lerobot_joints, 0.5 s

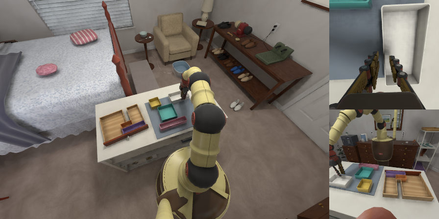R joints 26 42 47 43 0 47 -113, 678 -310 86, 1 0 -100, 100 -5 1, 26. Torso joints 406. Camera 44 161 1029, 50 -21 -84, -39 -92 0
{"j1.pos": 25.7, "j2.pos": 41.7, "j3.pos": 47.3, "j4.pos": 42.6, "j5.pos": 0.1, "j6.pos": 47.4, "j7.pos": -113.0, "grip.pos": 20, "t1.pos": 406.3}

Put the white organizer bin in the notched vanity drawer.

{"j1.pos": 25.8, "j2.pos": 43.0, "j3.pos": 48.9, "j4.pos": 40.7, "j5.pos": 0.2, "j6.pos": 46.0, "j7.pos": -113.7, "grip.pos": 0, "t1.pos": 406.3}
